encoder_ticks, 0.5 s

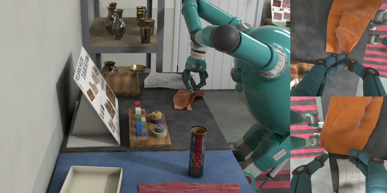R joints 146 52 -103 131 104 -64 97, 349 -48 43, 2 0 -100, 100 9 2, 51, tips 0 -35 146, 12 33 146, -12 33 147. L joints 143 76 -97 139 -80 76 -85, 384 153 87, 15 2 -99, -98 -9 -15, 0, tips 0 19 143, 12 8 142, -12 8 143. Torso joints 344. Base. Camera 525 1621 661, 4 -92 -38, -100 -4 1
3704,2643,878,3541,3235,1323,3147,51,0,-35,146,12,33,146,-12,33,147,3674,2913,948,3624,1141,2914,1079,0,0,19,143,12,8,142,-12,8,143,344,0,0,2048

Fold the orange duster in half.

3684,2624,850,3543,3190,1350,3171,52,0,-35,146,12,33,147,-12,33,147,3673,2913,947,3625,1140,2913,1079,0,0,-4,131,12,23,132,-12,23,132,345,0,0,2048
